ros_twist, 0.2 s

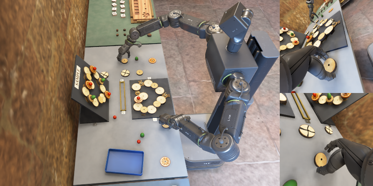R 611 -370 32, 0 0 -100, 86 50 0, 59, tips 13 3 104, 20 74 105, 5 75 105, -8 34 56, -18 32 50. L 383 181 18, 0 0 -100, -51 86 0, 52, tips 13 -7 105, 20 -72 105, 6 -71 106, -8 -33 56, -18 -33 50. Base. Camera 598 868 1259, -5 -60 -80, -100 7 1

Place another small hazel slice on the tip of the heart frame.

right_twist: {linear: {x: 0.000, y: 0.000, z: 0.000}, angular: {x: 0.00, y: 0.00, z: 0.00}}
right_gripper: {position: 0.059}
right_thumb: {thumb_x: 0.000, thumb_y: 0.000, thumb_z: 0.000}
right_index: {index_x: 0.000, index_y: 0.000, index_z: 0.000}
right_middle: {middle_x: 0.000, middle_y: 0.000, middle_z: 0.000}
right_ring: {ring_x: 0.000, ring_y: 0.000, ring_z: 0.000}
right_little: {little_x: 0.000, little_y: 0.000, little_z: 0.000}
left_twist: {linear: {x: 0.002, y: 0.000, z: -0.011}, angular: {x: 0.00, y: 0.00, z: 0.00}}
left_gripper: {position: 0.044}
left_thumb: {thumb_x: -0.004, thumb_y: -0.017, thumb_z: 0.000}
left_index: {index_x: 0.000, index_y: 0.018, index_z: 0.000}
left_middle: {middle_x: 0.000, middle_y: 0.023, middle_z: 0.000}
left_ring: {ring_x: 0.000, ring_y: 0.000, ring_z: 0.000}
left_little: {little_x: 0.000, little_y: 0.000, little_z: 0.000}
cmd_vel: {linear: {x: 0.000, y: 0.000}, angular: {z: 0.00}}
